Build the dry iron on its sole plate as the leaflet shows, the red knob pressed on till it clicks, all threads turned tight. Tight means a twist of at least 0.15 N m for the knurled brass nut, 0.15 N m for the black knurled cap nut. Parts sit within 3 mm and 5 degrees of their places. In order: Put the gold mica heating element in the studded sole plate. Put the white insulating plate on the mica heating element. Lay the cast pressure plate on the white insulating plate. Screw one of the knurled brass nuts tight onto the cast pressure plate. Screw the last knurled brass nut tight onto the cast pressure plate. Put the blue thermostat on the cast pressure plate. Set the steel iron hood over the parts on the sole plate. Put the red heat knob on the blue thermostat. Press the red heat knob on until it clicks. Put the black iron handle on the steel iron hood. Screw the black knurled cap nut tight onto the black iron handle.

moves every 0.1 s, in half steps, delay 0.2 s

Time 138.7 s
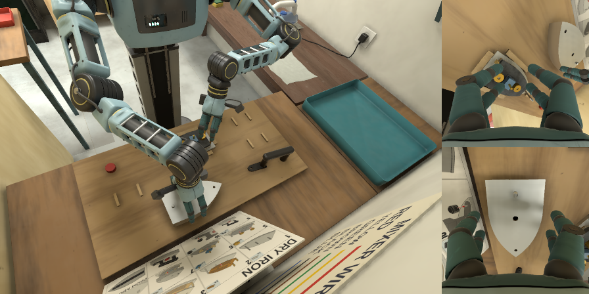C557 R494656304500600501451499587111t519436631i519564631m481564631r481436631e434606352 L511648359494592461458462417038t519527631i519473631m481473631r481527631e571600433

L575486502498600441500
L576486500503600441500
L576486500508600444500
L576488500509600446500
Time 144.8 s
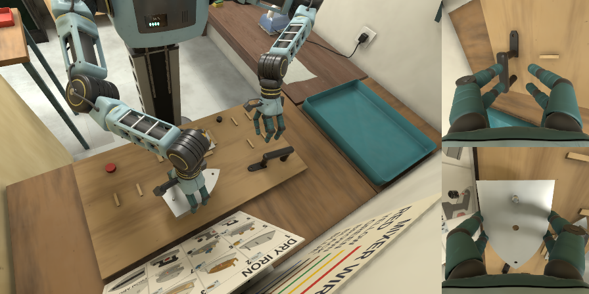C557 R494649309499600499429500570093t519446631i519555632m481554632r481446632e430607351 L557644358516590459468544584038t519527631i519473631m481473631r481527631e581580449

R496478563500398500500e469488487
R495482564503398499500e467482486
R495484564503398499500e473482487
R495486564502398501500e474474485
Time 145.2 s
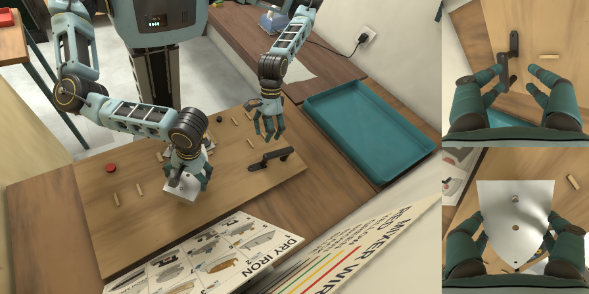C557 R493645318499600499404500527093t519446631i519555632m481554632r481446632e425607349 L557644358516590459468544584038t519527631i519473631m481473631r481527631e581580449

R495488564502398501500e478474487
R496490563502398501500
R496492563502398501500
R496492563503398499500
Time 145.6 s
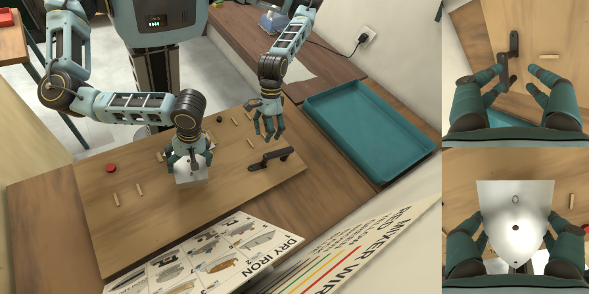C557 R493643330500600499408499461093t519446631i519555632m481554632r481446632e419602346 L557644358516590459468544584038t519527631i519473631m481473631r481527631e581580448

R496494563503398499500
R496494563502398501500
R496496563502398501500
R496498563500398500500
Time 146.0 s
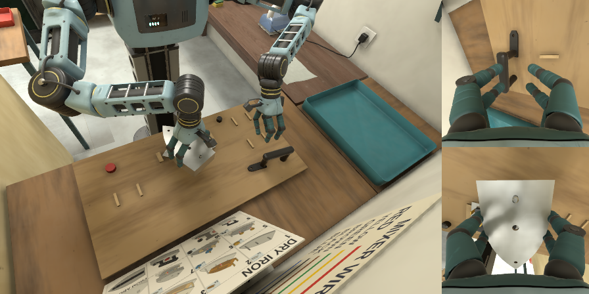C557 R493642339500600500440500420093t519446631i519555632m481554632r481446632e417601346 L557644358516590459468544584038t519527631i519473631m481473631r481527631e581580448

R496500563502400501500
R495502560501402498500
R494504557503408499500
R496510549503422499500
